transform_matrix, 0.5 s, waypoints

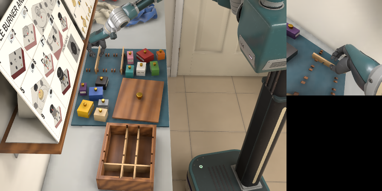R 627 -405 72, 6 -2 -100, 98 -21 6, 17, tips 15 31 125, 24 63 125, 6 63 126, -10 40 66, -21 39 59. Base. Camera 647 893 1043, -13 -70 -70, -98 19 0
matrix: 0.211 0.976 0.059 0.627 0.978 -0.210 -0.015 -0.405 -0.002 0.061 -0.998 0.072; gripper: 0.017; thumb: 0.015 0.031 0.125; index: 0.024 0.063 0.125; middle: 0.006 0.063 0.126; ring: -0.010 0.040 0.066; little: -0.021 0.039 0.059
base: 0.000 0.000 0.000

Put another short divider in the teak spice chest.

matrix: 0.211 0.976 0.059 0.627 0.978 -0.210 -0.015 -0.405 -0.002 0.061 -0.998 0.050; gripper: 0.000; thumb: 0.015 0.040 0.125; index: 0.024 0.054 0.125; middle: 0.006 0.052 0.126; little: -0.020 0.038 0.059
base: 0.000 0.000 -0.001
